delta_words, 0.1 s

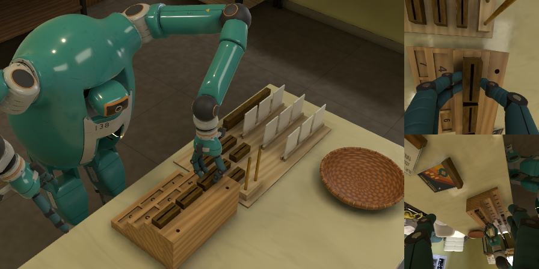R -288 931 848, 44 88 19, -41 1 91, 126, tips 0 -75 146, 12 74 147, -12 74 147. L 79 1120 1155, 11 99 -10, 76 -15 -63, 27, tips 0 22 145, 12 -22 146, -12 -22 146. Base. Camera 2025, 3 64 77, 100 -5 0

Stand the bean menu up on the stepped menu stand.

R right 0t500500500i500500500m500500500 L down 3 away 1 tipaway 0 close 15t500485494i500512496m500512496 B500500500
